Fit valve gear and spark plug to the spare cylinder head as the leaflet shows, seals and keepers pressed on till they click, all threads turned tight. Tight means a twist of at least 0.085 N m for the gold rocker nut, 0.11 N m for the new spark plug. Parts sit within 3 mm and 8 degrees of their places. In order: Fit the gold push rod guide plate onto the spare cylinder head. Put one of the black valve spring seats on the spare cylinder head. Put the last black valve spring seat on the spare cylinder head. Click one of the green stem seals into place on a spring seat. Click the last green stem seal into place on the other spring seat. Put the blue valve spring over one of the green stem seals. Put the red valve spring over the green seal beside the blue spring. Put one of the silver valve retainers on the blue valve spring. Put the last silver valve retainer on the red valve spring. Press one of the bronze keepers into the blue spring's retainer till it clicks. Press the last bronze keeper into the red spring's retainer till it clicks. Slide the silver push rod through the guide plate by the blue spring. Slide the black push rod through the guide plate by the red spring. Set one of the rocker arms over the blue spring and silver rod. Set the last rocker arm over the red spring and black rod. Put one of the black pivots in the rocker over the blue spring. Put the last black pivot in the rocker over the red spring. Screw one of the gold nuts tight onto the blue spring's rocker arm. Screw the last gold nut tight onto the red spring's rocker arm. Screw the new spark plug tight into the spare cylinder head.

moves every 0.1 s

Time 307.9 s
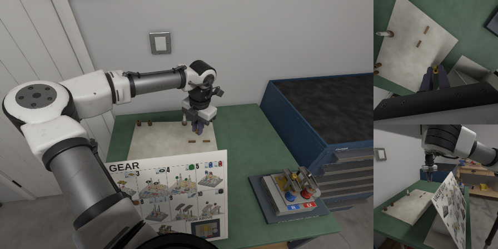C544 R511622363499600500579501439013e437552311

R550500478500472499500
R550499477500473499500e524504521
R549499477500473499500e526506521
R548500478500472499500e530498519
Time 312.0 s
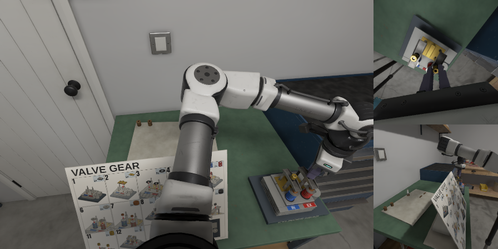C544 R596628324500600500567500574013e507555335

R500502500500544500500
R500502500501550501500e500509502
R500502500501553501500
R500502500500554500500e499508502
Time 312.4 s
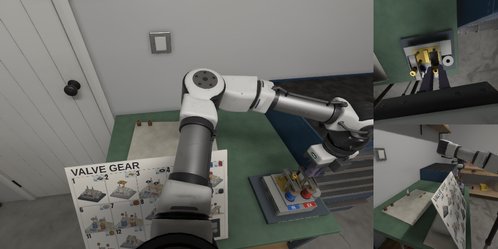C544 R596627324500600500600500510013e507559336

R500502500500554500500
R500502500500554501500e500509502
R500502500500554501500
R500502500500554500500e501507501
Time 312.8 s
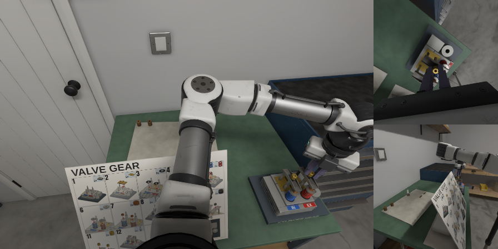C544 R596627324500600500576500435013e507562337

R500503500500553500500
R500503500500553501500e501506501
R500503500500554501500
R500503500500554500500
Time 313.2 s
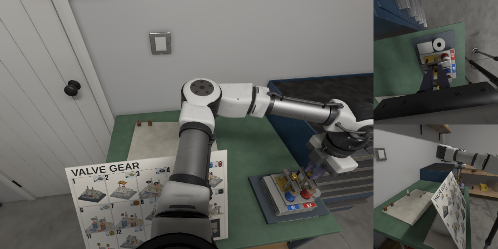C544 R596628324500600500508500400013e507565337

R500503500500554500500e500507501
R500503500501554501500
R500503500501554500500e502505500
R500503500500554500500
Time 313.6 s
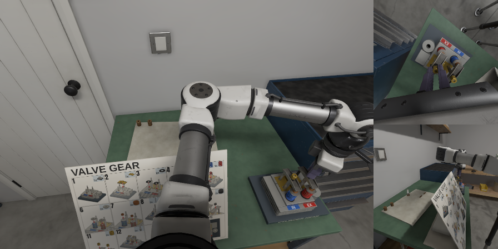C544 R596627324500600500434500425013e507567337

R500503500500554501500e499506501
R500503500500554501500
R500503500500554500500e499506501
R500503500500554500500
